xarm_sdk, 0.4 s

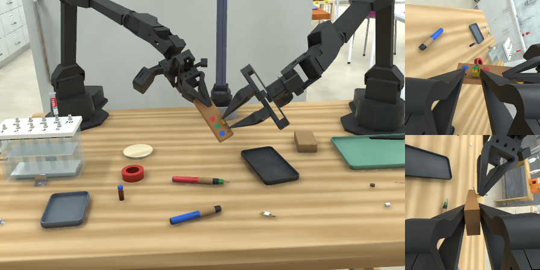R 406 4 190, 48 58 -66, 72 18 67, 15. L 440 60 167, 15 -82 -56, -45 -56 70, 23. Camera 1312 124 530, -90 -13 -41, -13 99 -3
right.set_servo_cartesian([405.7, 4.4, 190.3, 134.4, -19.3, 122.8])
right.set_gripper_position(195)
left.set_servo_cartesian([439.6, 60.2, 166.9, 128.6, -27.0, -9.2])
left.set_gripper_position(294)

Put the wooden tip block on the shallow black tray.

right.set_servo_cartesian([403.4, 5.4, 190.9, 133.6, -17.7, 125.8])
right.set_gripper_position(66)
left.set_servo_cartesian([419.1, 87.5, 198.7, 141.9, -34.7, -30.4])
left.set_gripper_position(593)
